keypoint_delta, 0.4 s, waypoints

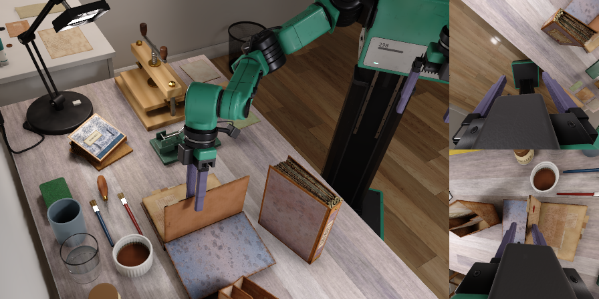R -20 734 585, -5 94 -34, -46 28 84, 33. L 430 516 659, 0 100 0, -97 0 25, 80. Camera 1657, 4 70 71, 100 -6 0

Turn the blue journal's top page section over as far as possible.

R562549444497504479441501557 L500500499500500501500501501
